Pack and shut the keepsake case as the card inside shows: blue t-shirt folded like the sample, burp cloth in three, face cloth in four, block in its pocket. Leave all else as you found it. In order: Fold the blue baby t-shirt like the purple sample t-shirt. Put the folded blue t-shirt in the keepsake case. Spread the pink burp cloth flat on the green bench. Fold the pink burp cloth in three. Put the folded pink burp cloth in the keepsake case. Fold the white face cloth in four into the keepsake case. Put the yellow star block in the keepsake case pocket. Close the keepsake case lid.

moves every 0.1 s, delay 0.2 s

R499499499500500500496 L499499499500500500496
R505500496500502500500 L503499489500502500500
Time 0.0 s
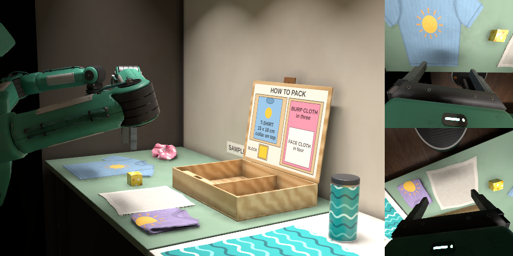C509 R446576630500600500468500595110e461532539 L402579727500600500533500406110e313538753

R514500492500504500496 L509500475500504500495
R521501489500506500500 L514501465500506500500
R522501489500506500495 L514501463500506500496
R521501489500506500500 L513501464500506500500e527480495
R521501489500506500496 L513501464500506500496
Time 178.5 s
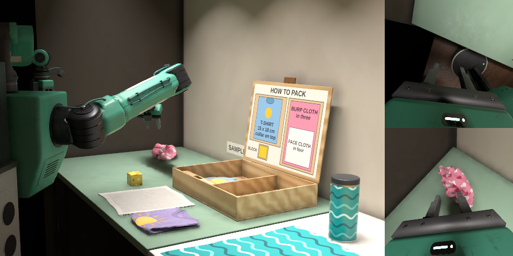C509 R453588804513579560598500478041e480526686 L347562737500600500566500425050e256508716

R498499499
hold
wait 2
R499503495501505499500
R499507490501509499497
R499509488501510499500e499503502
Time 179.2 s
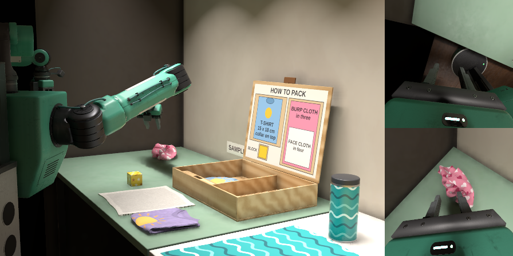C509 R453588804513579560598500478041e480526686 L347562737500600500566500425050e256508716

R500509489502511499500e501509503
R500511490502511499500
R500511490501511500500
R500512490501511500500
R501511491502511499500
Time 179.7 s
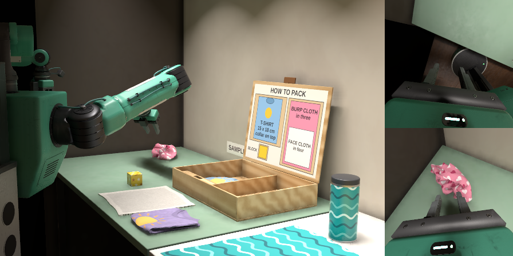C509 R453593799526577559592499460038e480527687 L347562737500600500566500425050e256508716

R501512492501511499500
R502512492501511499500
R502513493501511499500
R502513493501511499500
R502513494501510499500e495514509
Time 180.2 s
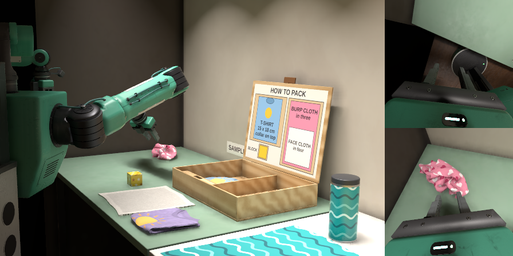C509 R453600795537575554582500443038e478529689 L347562737500600500566500425050e256508716

R502513495501509500497e498518508
R504515495500509500497e497518508
R504515495500509500500e493512509
R504516496500509500500
R503515497500508500500
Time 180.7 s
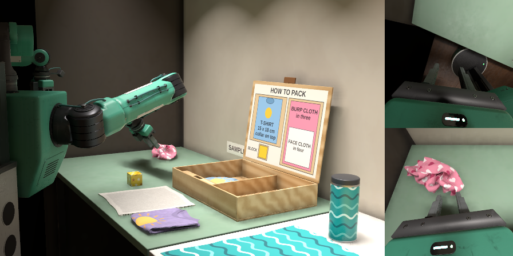C509 R455609792549574546569500427035e476535693 L347562737500600500566500425050e256508716

R502509498500505499500
hold
hold
hold
hold
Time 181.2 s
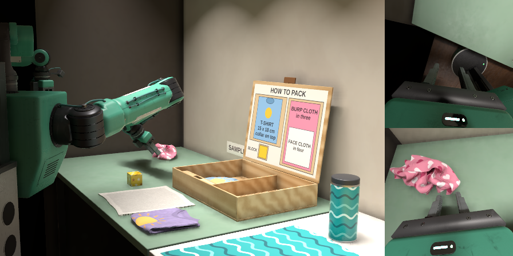C509 R456615791554574540560500420035e473539696 L347562737500600500566500425050e256508716

R502502500500502501500
R504505501499503502500
R505506502499503501500
R505506502499504501497
R504505501499504501500
R504505501500503501500
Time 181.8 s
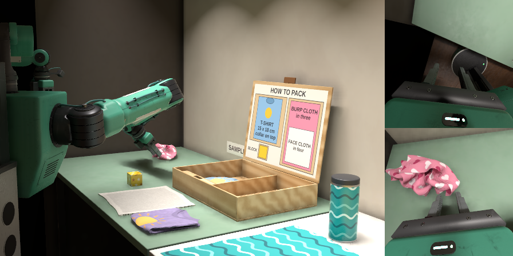C509 R458617791554575538558500418035e473540697 L347562737500600500566500425050e256508716

R504504501500502501500
R504504501
R503504501
R502504501
R502503501
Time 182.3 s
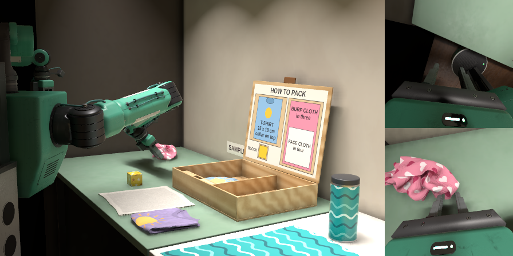C509 R460620793554577534553500415032e472543698 L347562737500600500566500425050e256508716

R503502501
R502501500
hold
hold
R500500499500500500496
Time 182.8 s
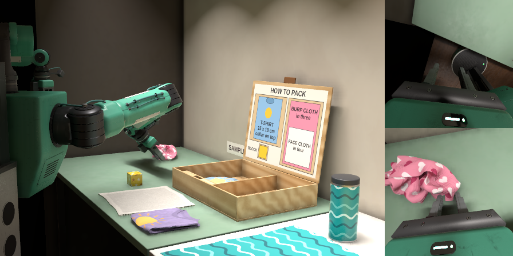C509 R462622794554577534553500415033e472544698 L347562737500600500566500425050e256508716

hold
hold
hold
R500500499500500500495
hold
hold
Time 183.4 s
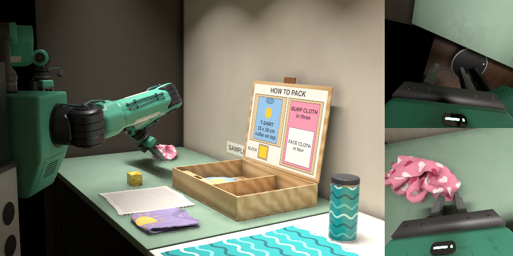C509 R462622794554577534553500415029e472544698 L347562737500600500566500425050e256508716

hold
R501500499499500499495
hold
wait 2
R501500499500501500494
hold
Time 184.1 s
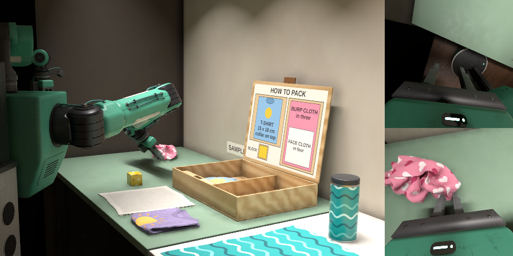C509 R462622794555576534553500415019e471544699 L347562737500600500566500425050e256508716

R501500499500500500500
hold
R501500499500500500496
hold
hold
